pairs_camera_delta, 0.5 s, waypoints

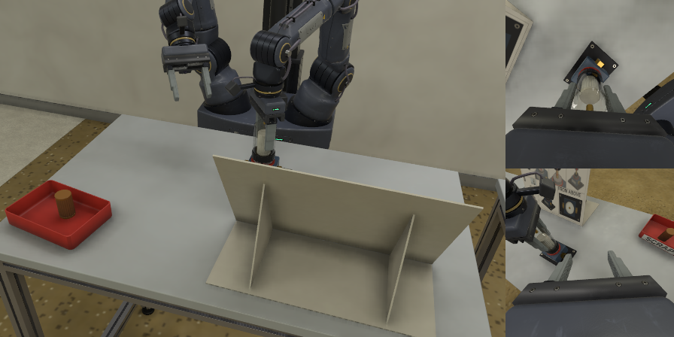R -146 -181 1100, 21 95 -24, -95 14 -28, 68. L 29 -72 1102, -4 83 55, -32 -54 78, 53. Base. Camera 668, 5 -83 -56

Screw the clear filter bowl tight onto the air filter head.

R: position x=+2 y=+0 z=+0 rotation rx=+0.2 ry=+0.1 rz=+0.0 | L: position x=-2 y=+0 z=+1 rotation rx=-0.3 ry=+4.8 rz=+3.2 grip=-10 | base forward=+0 left=+0 turn_left=+0.0
